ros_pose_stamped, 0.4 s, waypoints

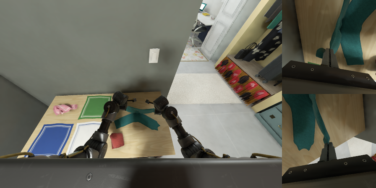R 501 -130 902, 30 -4 -95, 94 -13 31, 2. L 536 125 903, 31 -4 -95, -94 13 -31, 2. Base. Head 0 52. Camera 126 0 1591, 61 0 -79, 0 -100 0
right_pose: {position: {x: 0.5014, y: -0.1301, z: 0.9024}, orientation: {x: 0.745, y: 0.648, z: 0.103, w: 0.117}}
right_gripper: {position: 0.0023}
left_pose: {position: {x: 0.5364, y: 0.1250, z: 0.9031}, orientation: {x: -0.650, y: 0.744, z: -0.118, w: 0.103}}
left_gripper: {position: 0.0021}
base: {forward: 0.0000, left: 0.0000, turn_left: 0.000}
head: {pan: 0.000, tilt: 0.909}

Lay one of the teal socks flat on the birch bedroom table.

right_pose: {position: {x: 0.4206, y: -0.1173, z: 0.8360}, orientation: {x: 0.728, y: 0.634, z: 0.173, w: 0.195}}
right_gripper: {position: 0.0000}
left_pose: {position: {x: 0.4558, y: 0.1350, z: 0.8355}, orientation: {x: -0.633, y: 0.728, z: -0.200, w: 0.172}}
left_gripper: {position: 0.0000}
